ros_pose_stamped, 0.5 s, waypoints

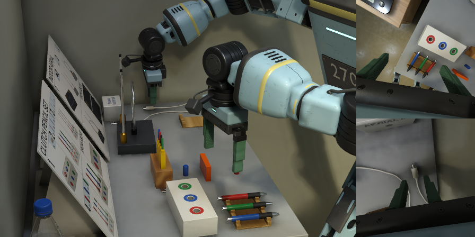R 329 -703 52, -7 -19 -98, -25 -95 20, 34. L 485 19 211, 0 0 -100, 0 -100 0, 110. Base. Camera 1068 978 795, -41 -82 -41, -90 45 0
right_pose: {position: {x: 0.3286, y: -0.7025, z: 0.0519}, orientation: {x: 0.986, y: -0.131, z: -0.022, w: 0.100}}
right_gripper: {position: 0.0341}
left_pose: {position: {x: 0.4853, y: 0.0192, z: 0.2114}, orientation: {x: -1.000, y: 0.000, z: 0.000, w: 0.000}}
left_gripper: {position: 0.1100}
base: {forward: 0.0000, left: 0.0000, turn_left: 0.000}

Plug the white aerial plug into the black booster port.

right_pose: {position: {x: 0.3321, y: -0.7099, z: 0.0230}, orientation: {x: 0.985, y: -0.139, z: -0.024, w: 0.104}}
right_gripper: {position: 0.0251}
left_pose: {position: {x: 0.4852, y: 0.0191, z: 0.2110}, orientation: {x: -1.000, y: 0.000, z: 0.000, w: 0.000}}
base: {forward: 0.0000, left: 0.0001, turn_left: 0.000}
